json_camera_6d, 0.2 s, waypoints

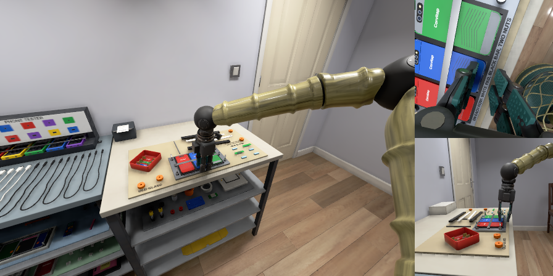R -15 117 664, -5 80 60, 40 57 -72, 29. Camera 474, 0 -87 -50
{"arm": {"position": [-0.015, 0.117, 0.664], "rotation": [0.914, -0.203, 0.351, 0.402, 0.566, -0.720], "gripper": 0.029}}

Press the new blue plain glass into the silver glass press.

{"arm": {"position": [-0.016, 0.116, 0.664], "rotation": [0.914, -0.204, 0.350, 0.402, 0.562, -0.723], "gripper": 0.029}}
